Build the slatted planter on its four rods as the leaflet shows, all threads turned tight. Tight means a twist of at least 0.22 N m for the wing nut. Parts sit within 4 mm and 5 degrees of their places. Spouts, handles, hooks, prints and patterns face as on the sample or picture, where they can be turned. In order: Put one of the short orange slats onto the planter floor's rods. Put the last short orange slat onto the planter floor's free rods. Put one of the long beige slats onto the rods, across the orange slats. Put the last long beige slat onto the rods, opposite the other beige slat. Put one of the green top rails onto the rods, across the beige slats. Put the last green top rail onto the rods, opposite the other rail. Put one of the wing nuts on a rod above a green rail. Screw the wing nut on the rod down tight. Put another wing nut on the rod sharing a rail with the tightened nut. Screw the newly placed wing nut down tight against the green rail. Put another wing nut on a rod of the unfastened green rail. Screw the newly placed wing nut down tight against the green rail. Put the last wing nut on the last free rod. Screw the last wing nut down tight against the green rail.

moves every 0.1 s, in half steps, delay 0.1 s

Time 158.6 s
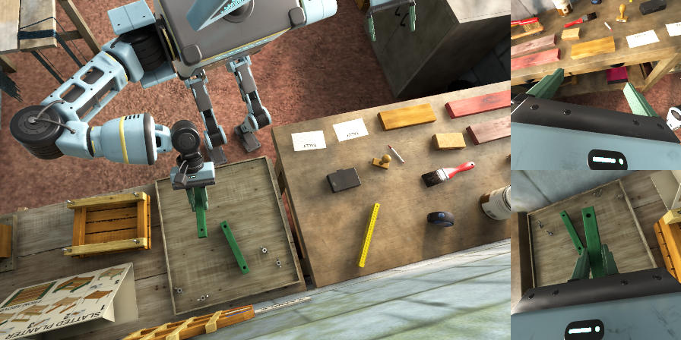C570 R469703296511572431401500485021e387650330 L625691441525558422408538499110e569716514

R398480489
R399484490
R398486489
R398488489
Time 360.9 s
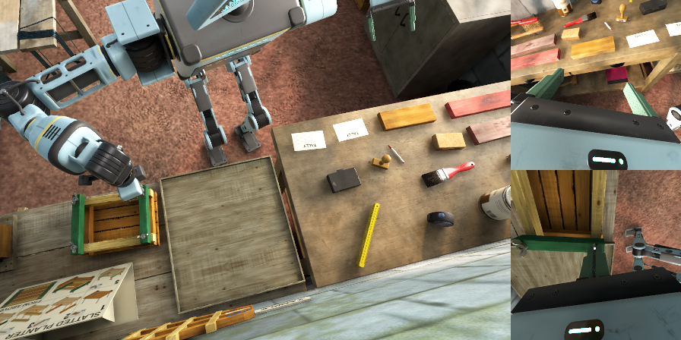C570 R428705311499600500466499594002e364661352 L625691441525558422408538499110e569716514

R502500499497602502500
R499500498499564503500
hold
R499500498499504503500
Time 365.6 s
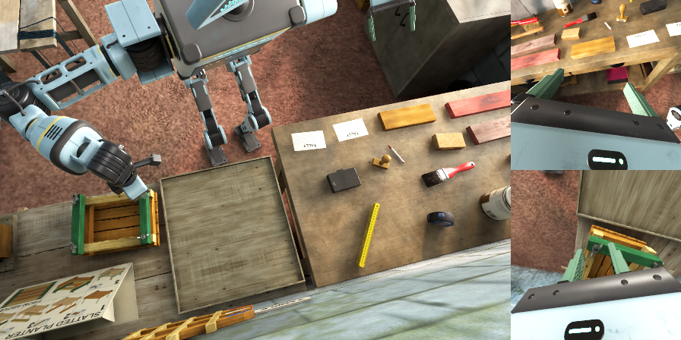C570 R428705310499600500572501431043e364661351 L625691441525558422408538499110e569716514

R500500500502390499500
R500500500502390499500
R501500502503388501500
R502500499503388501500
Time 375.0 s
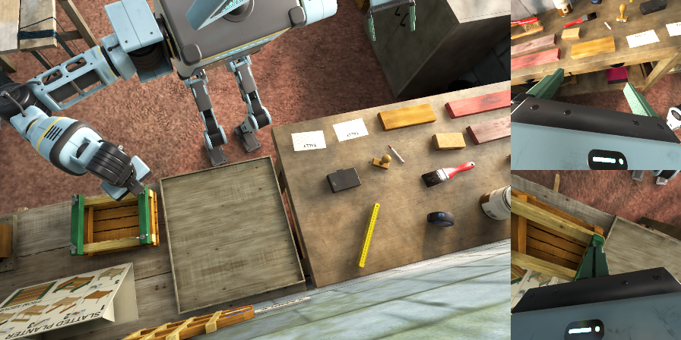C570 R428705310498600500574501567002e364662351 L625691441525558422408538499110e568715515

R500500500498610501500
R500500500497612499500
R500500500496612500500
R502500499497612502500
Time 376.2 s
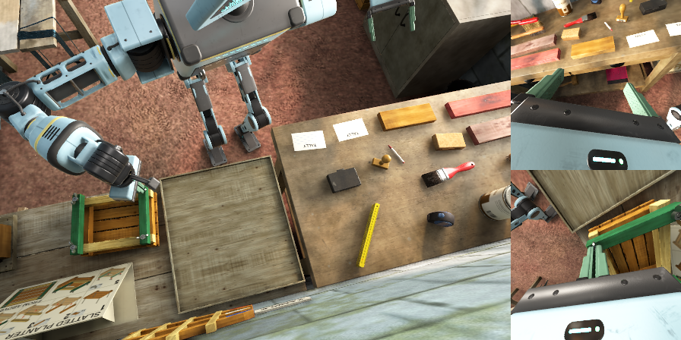C570 R428705310501600500483500401002e364662352 L625691441525558422408538499110e569716515

R499500498500612504500
R499500498500612504500
R499500498500612504500
R499500498502612503500
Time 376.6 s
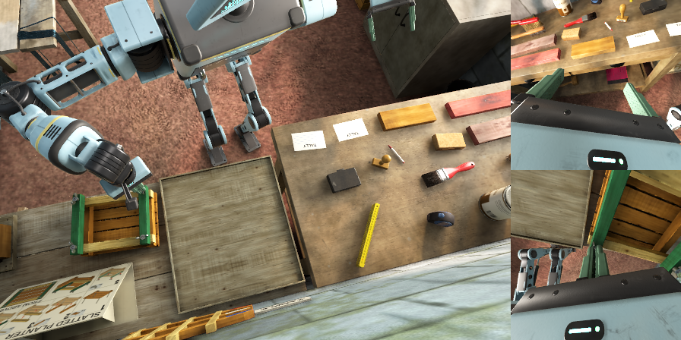C570 R428705310500600499416500446002e364662352 L625691441525558422408538499110e569715515

R499500498501610502500
R497500499501612502500
R497500499499614503500
R497500499499612503500
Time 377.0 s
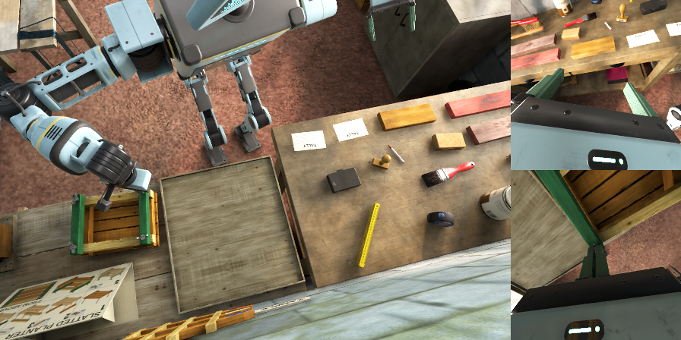C570 R428705310499600499404499527002e364662351 L625691441525558422408538499110e569715515

R497500499498612501500
R497500499498612501500
R497500499498610501500e500494500
R497500499498610504500
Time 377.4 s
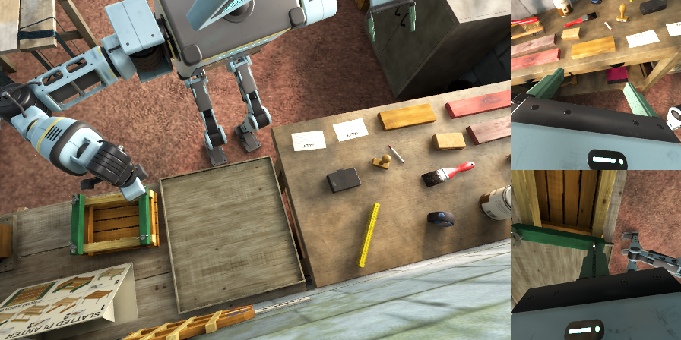C570 R428705310499600500455500589002e364663351 L625691441525558422408538499110e569715515

R497500499498604504500
R497500499499566503500
R496500500499524503540
R496500500499504503540
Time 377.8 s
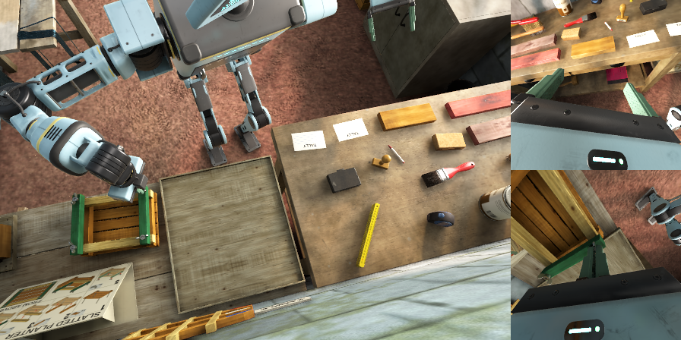C570 R428705310500600500522500597002e364662351 L625691441525558422408538499110e568715515

R498500501499500503534
hold
hold
hold
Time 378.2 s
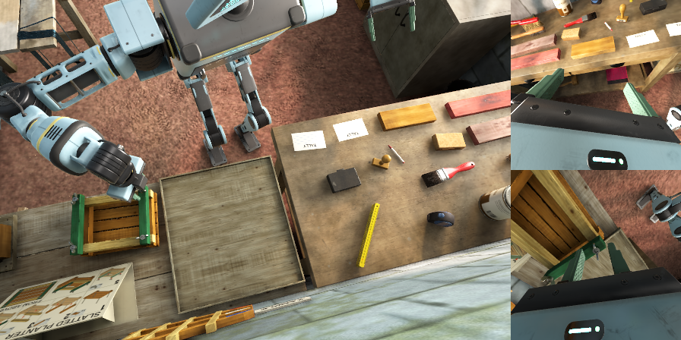C570 R428705310498600500524501597043e364662351 L625691441525558422408538499110e568715515

hold
hold
R502500499502454499500
R502500499502406499500
R500500500503390501500
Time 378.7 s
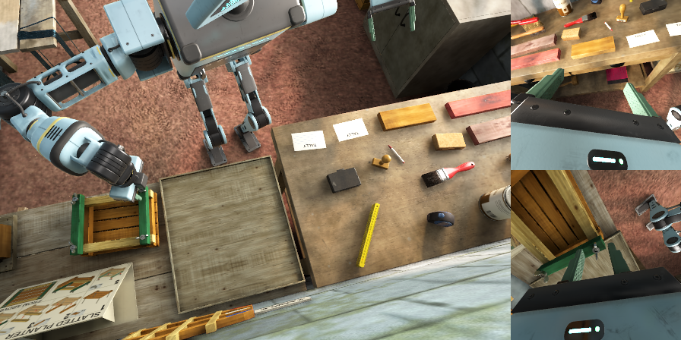C570 R428705310499600500501500600043e364662351 L625691441525558422408538499110e568715515

R500500500503390501500
R500500500502388499500
R500500500502388499500
R500500500503388501500
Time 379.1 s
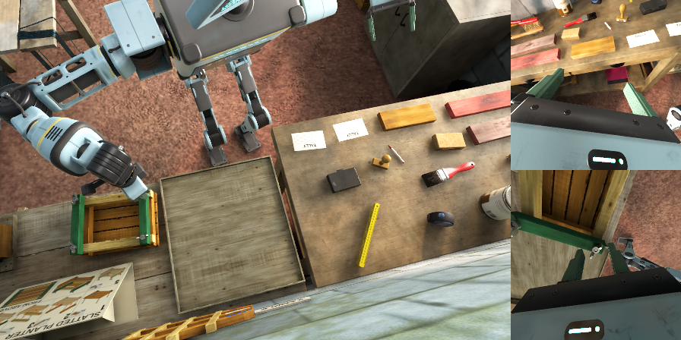C570 R428705310499600500427499568043e364663351 L625691441525558422408538499110e568715515

R500500500503388501500
R500500500502390499500
R500502500502388499500
R500500500502388499500
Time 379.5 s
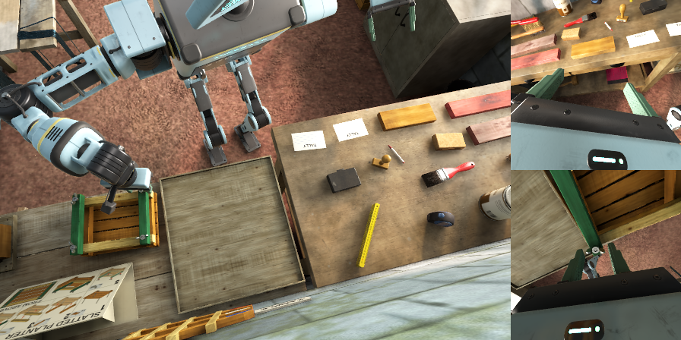C570 R428705310498600500400498491043e364663351 L625691441525558422408538499110e568715515

R502500499502390499500
R500500500502390499500
R500500500503390501500e500494500 Le500500500
R500500500501388502500
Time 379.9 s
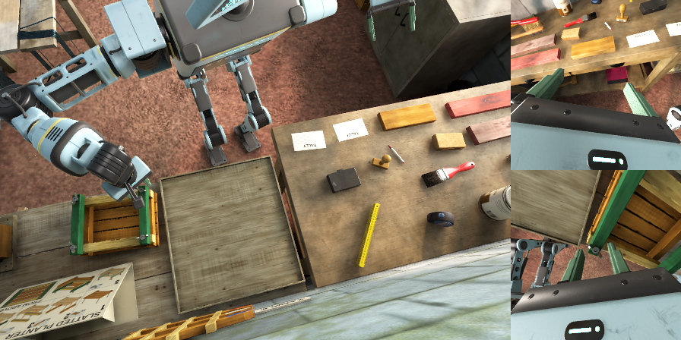C570 R428705310498600500439499420043e364663351 L625691441525558422408538499110e568715515

R502500499502388499500
R501500502502390499500
R500500500502390499500
R500500500503388501500
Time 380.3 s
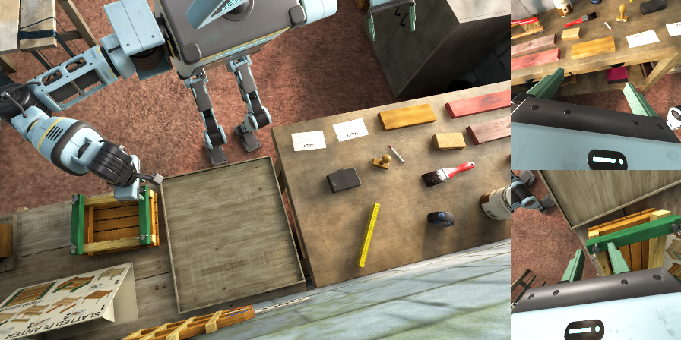C570 R428705310498600499518500402043e364662351 L625691441525558422408538499110e568715515

R502500499503388501500
R502500499502388499500
R500500500502390499500
R500500500503390501500
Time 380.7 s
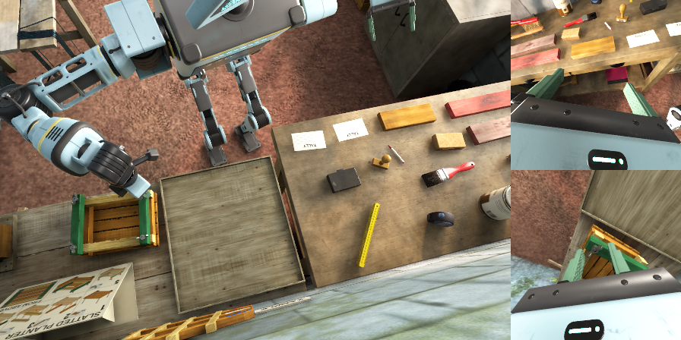C570 R429705310499600499585501448043e365663351 L625691441525558422408538499110e568715515

R500500500503390501500
R500500500503388501500
R500500500502388499500
R500500500502390499500
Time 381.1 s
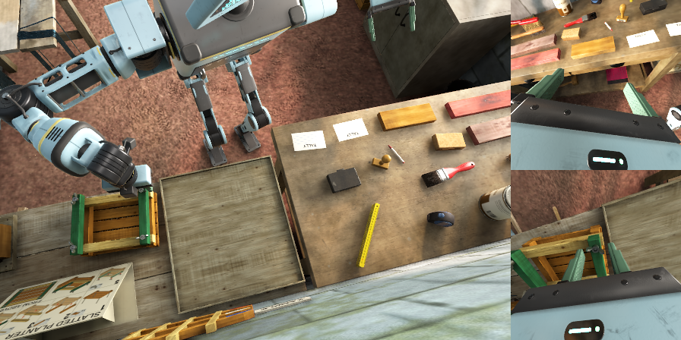C570 R429705310498600500596502528043e365663351 L625691441525558422408538499110e568715515

R500500500503396501500e499494498
R500500500501434502500
R502500499500476500500
hold
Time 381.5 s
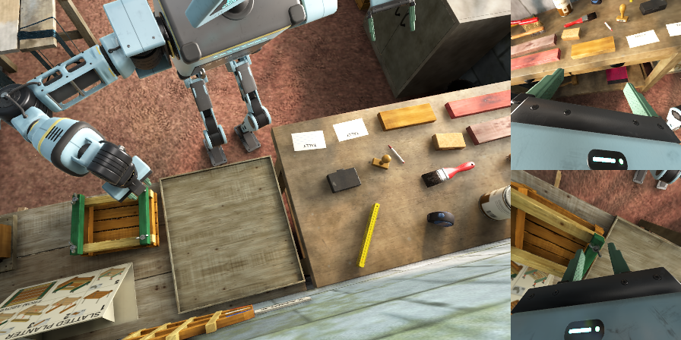C570 R429705310498600500563501577043e365662351 L625691441525558422408538499110e568715515

R500500500500500500460
R500500500500500500460
R500500500500500500460
R500500500500502500471
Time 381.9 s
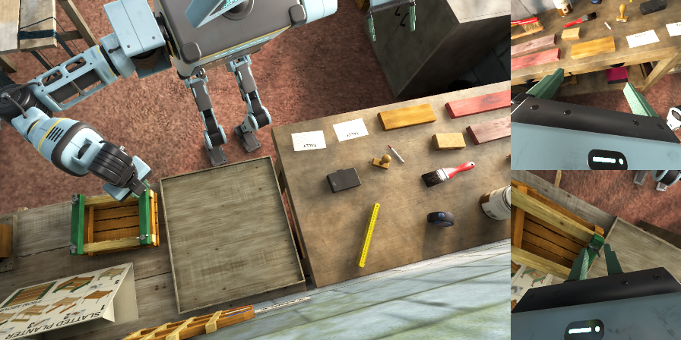C570 R429705310498600500563501578022e365663350 L625691441525558422408538499110e568715515

hold
hold
hold
R500508500
R500514500500504500500
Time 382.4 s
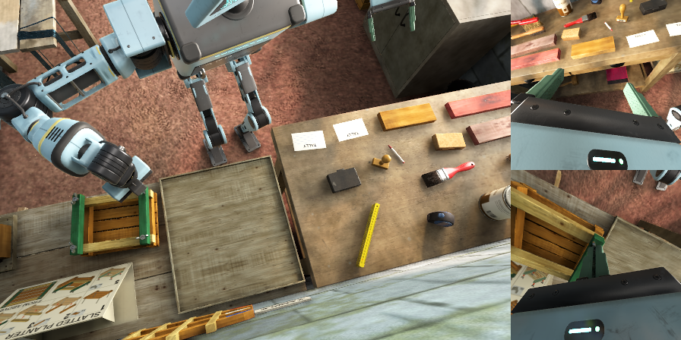C570 R429705310498600500564501577002e365663350 L625691441525558422408538499110e568715514

R500516500500534500500
R500516500499566498500
R501516502497580499500
R501516502497582499500
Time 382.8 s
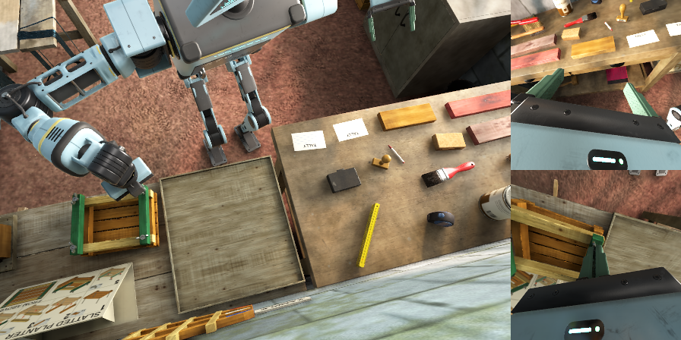C570 R428705310498600500580501559002e365663350 L625691441525558422408538499110e568715515

R501516502497582499500
R503516501497578499500
R503516501497550499500
hold
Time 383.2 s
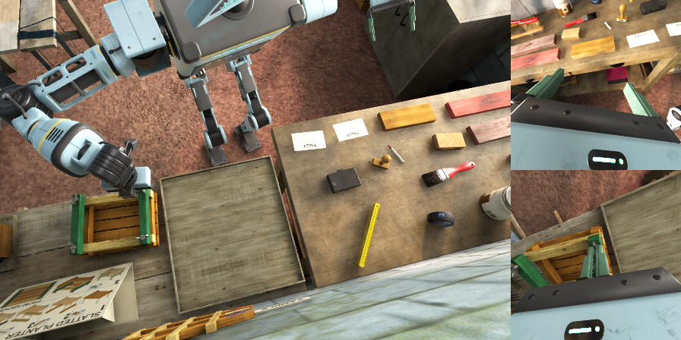C570 R428705310498600501600502504002e365663350 L625691441525558422408538499110e568715514

hold
hold
R503516501499500498500
R503516501501506497500
R503516501502530499500
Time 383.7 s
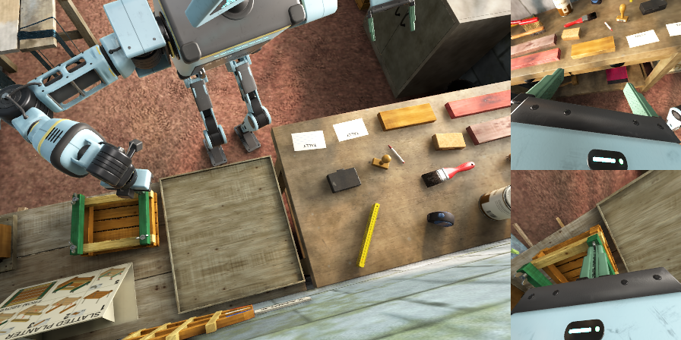C570 R428705310498600501600502496002e365663350 L625691441525558422408538499110e568715514

R504516502500558500500
R504516502500572500500
R504516502500570500500
R504516502501544502500
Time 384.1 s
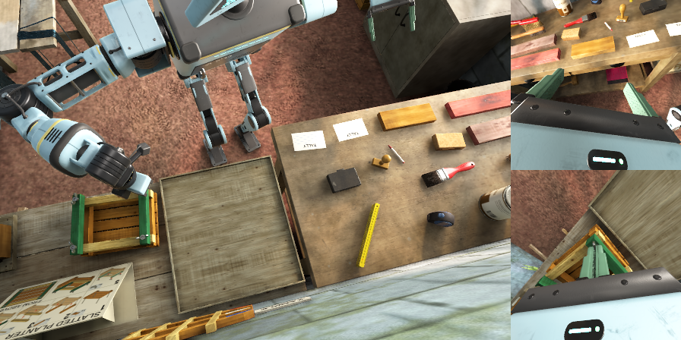C570 R428705310499600502592501462002e365663351 L625691441525558422408538499110e568715514

R503516501501516502500
hold
R503516501500502500500
hold
hold
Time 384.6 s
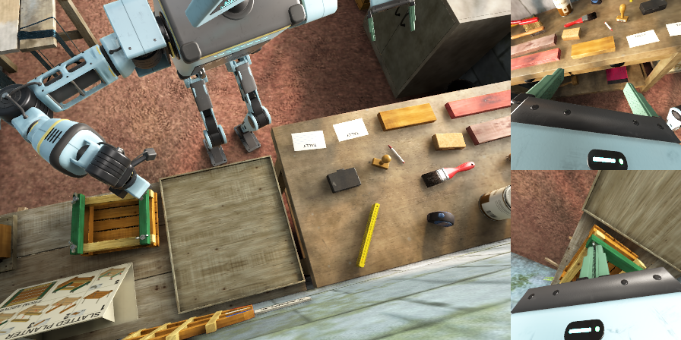C570 R428705310499600502584502445002e365663351 L625691441525558422408538499110e568715515

R503516501498546501500
R503516501499582503500
R503516501499562503500
hold
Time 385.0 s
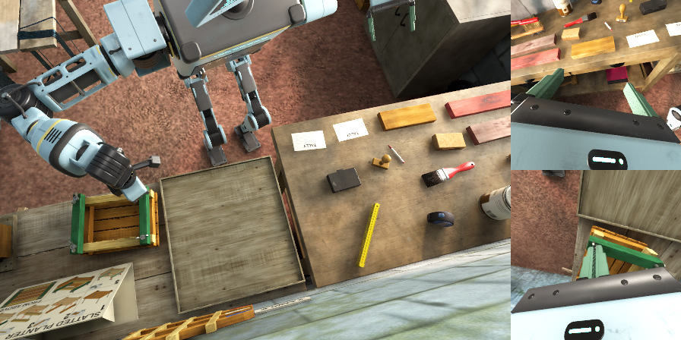C570 R428705310500600502560502420003e365663351 L625691441525558422408538499110e568715514

hold
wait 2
R500508500500502500500
R500502500500500500519
hold
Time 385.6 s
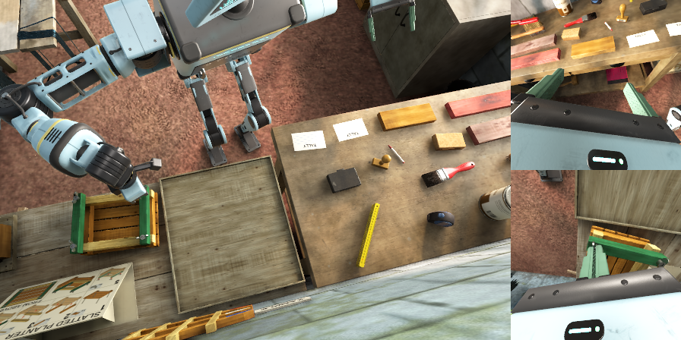C570 R429705310500600502557502418003e365663351 L625691441525558422408538499110e568715515

hold
R500500500
R500498500
R500494500
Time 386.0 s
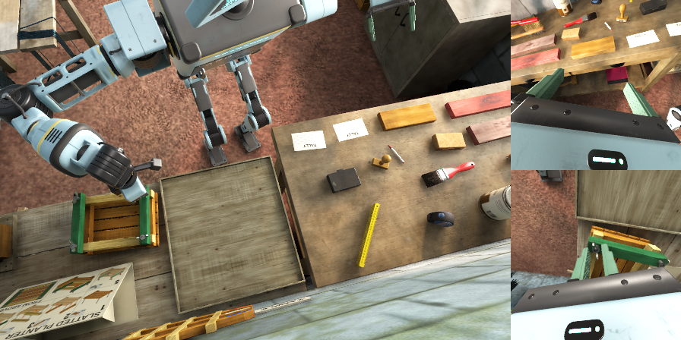C570 R429706310500600502557502418022e365663351 L625691441525558422408538499110e568715515

R500486500
R497474502497500499500
R490464506497500499538
R477452517
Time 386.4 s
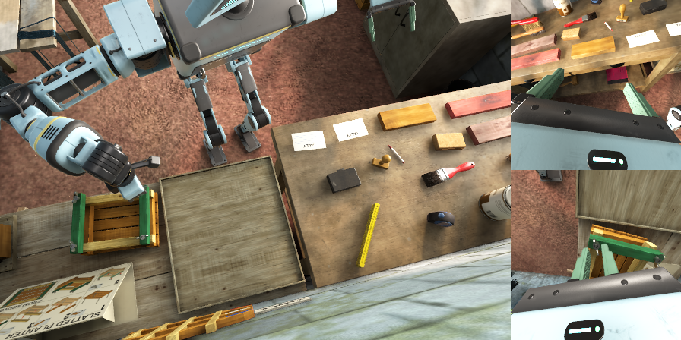C570 R428701311500600501557500418022e364663351 L625691441525558422408538499110e568715515

R464442525498500501500
R450438537
R444440542
R447448540
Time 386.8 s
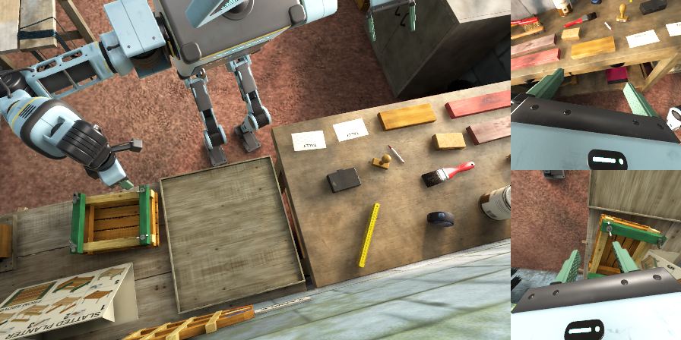C570 R419689317500600500557500418060e360658358 L625691441525558422408538499110e568715515

R455456533e478492544
R467470523e487496532
R482484513e493494519
R493494507e497500507
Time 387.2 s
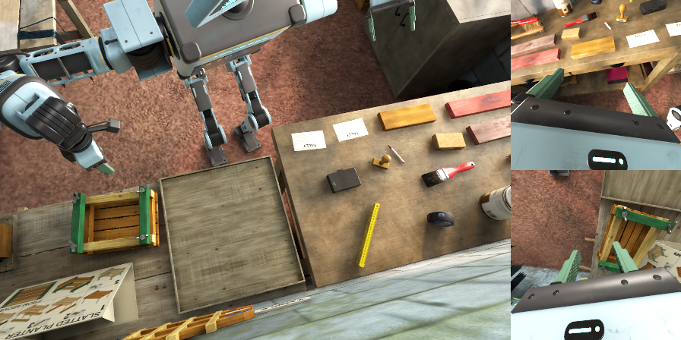C570 R411680323500600499557499418060e355655368 L625691441525558422408538499110e568715514

R498498501e500502500
hold
hold
hold
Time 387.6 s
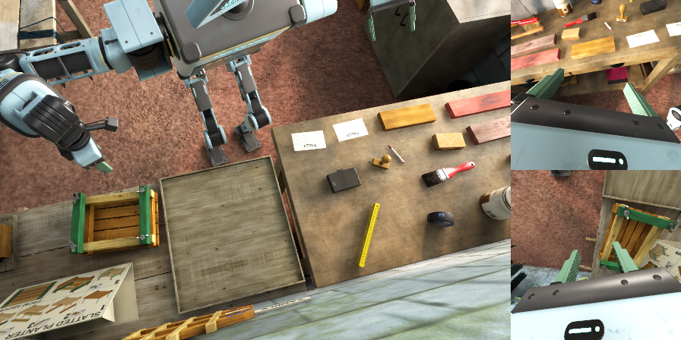C570 R410680324500600500557500418060e355655369 L625691441525558422408538499110e568715515

hold
hold
hold
hold
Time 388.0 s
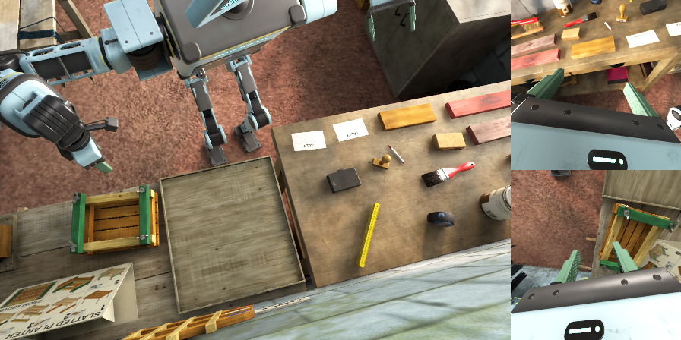C570 R410680324500600500557500418060e355655369 L625691441525558422408538499110e568715515

hold
hold
hold
hold
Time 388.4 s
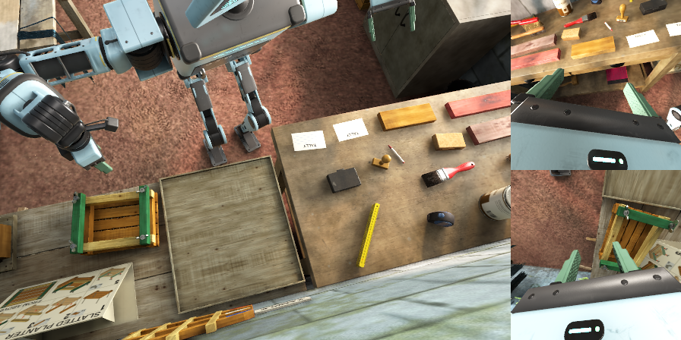C570 R410680324500600500557500418060e355655369 L625691441525558422408538499110e568715515

done
